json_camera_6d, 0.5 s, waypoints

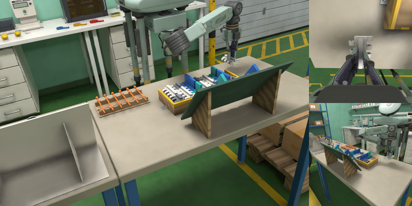R 413 -258 1392, 11 85 51, -91 29 -30, 11. Base. Camera 1462, -10 -86 -51
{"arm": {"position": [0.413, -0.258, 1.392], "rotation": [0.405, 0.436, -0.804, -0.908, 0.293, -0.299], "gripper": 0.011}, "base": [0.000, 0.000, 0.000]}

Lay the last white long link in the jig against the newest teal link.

{"arm": {"position": [0.358, -0.215, 1.274], "rotation": [0.396, 0.430, -0.811, -0.912, 0.286, -0.294], "gripper": 0.000}, "base": [0.000, 0.000, 0.000]}
